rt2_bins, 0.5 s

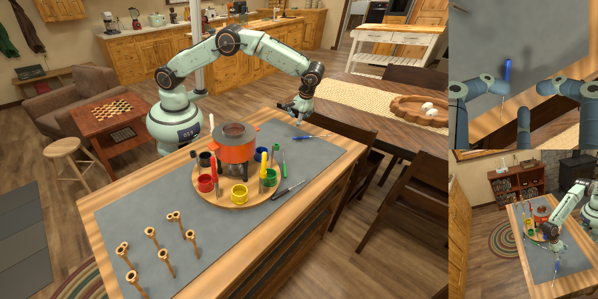R 515 343 122, -23 19 -95, -52 81 29, 38, tips 0 -27 133, 23 14 133, -23 14 132. Base. Camera 973 -476 639, -62 49 -61, 65 75 -6

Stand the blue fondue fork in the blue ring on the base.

0 140 146 80 97 92 182 187 128 128 128 128 128 128 128 128 128 128 128 128
